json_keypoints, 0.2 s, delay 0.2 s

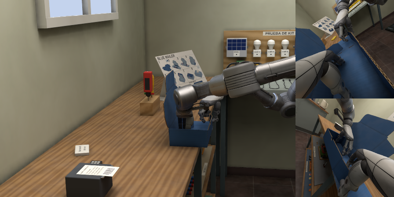R 584 -146 32, 14 16 -98, 66 72 22, 24, tips 15 23 122, 17 78 124, 7 47 80, -11 44 71. L 656 34 16, 2 -3 -100, -17 99 -3, 104, tips 9 10 133, 25 -112 135, 7 -112 136, -11 -113 132. Base. Camera 424 1776 566, 22 -95 -21, -98 -22 -3
{"right": {"points": [567.1, -165.5, 149.3, 570.0, -162.0, 27.4, 599.0, -130.3, 36.9], "thumb": [15.1, 22.6, 122.0], "index": [16.9, 78.4, 123.5], "middle": [7.0, 47.1, 79.9], "ring": [-10.7, 43.8, 70.9]}, "left": {"points": [654.0, 37.4, 136.2, 645.8, 94.5, 14.2, 666.5, -27.4, 18.4], "thumb": [8.8, 9.9, 133.1], "index": [24.8, -112.4, 134.9], "middle": [6.7, -112.2, 135.6], "ring": [-11.2, -113.4, 131.7]}, "base": [0.0, 0.0, 0.000]}

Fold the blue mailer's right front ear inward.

{"right": {"points": [611.3, -145.5, 153.1, 617.0, -133.8, 31.8, 636.0, -96.5, 44.2], "thumb": [14.6, 22.8, 121.9], "index": [17.2, 79.2, 123.3], "middle": [7.1, 47.1, 79.9], "ring": [-10.7, 43.7, 70.9]}, "left": {"points": [655.6, 35.2, 126.8, 645.2, 95.0, 6.1, 666.7, -26.8, 7.4], "thumb": [8.7, 7.8, 133.8], "index": [24.7, -112.1, 135.4], "middle": [3.8, -116.8, 136.2], "ring": [-11.1, -113.5, 131.7]}}
